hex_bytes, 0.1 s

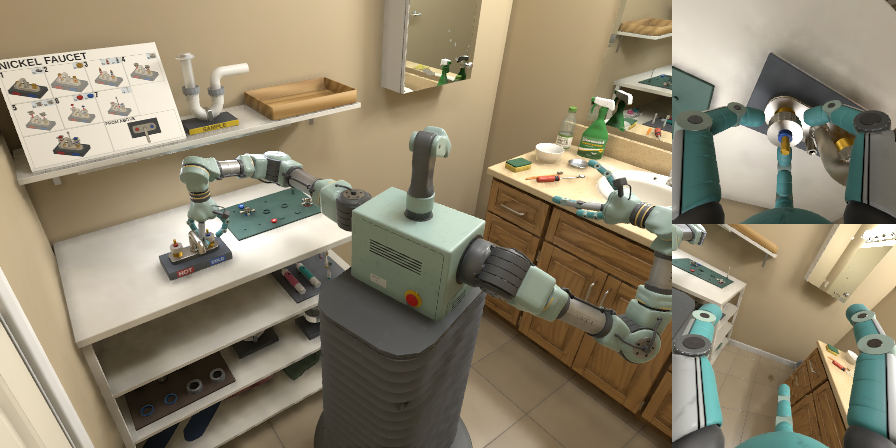R 628 567 1036, -52 9 85, 85 4 52, 142, tips 0 -82 147, 71 41 147, -71 41 147. L -412 797 1173, 0 100 0, 5 0 -100, 46, tips 0 32 133, 26 -16 133, -27 -15 132. Base. Camera 861, -1 54 84, 100 1 0

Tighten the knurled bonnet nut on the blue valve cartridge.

8008008008008008000008008008008008008008008008008008008007FF7FB717AB1800800800800800800800800800800800800
